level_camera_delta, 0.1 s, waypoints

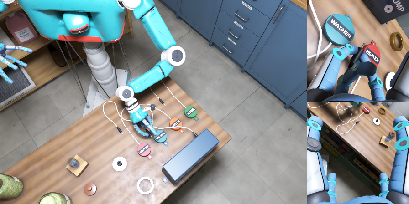R -540 757 541, 79 54 -30, -55 39 -74, 126, tips 0 -73 123, 72 0 123, 0 72 123, -72 0 123. L -35 1027 355, 48 61 -63, 40 -79 -47, 66, tips 0 97 106, 9 0 125, 0 17 79, -11 0 125. Base. Camera 1086, -1 90 45, 100 1 0

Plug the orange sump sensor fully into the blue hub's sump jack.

R500500500 L520500460503501503501t500501500i486500493m500500500r514500493 B500500500
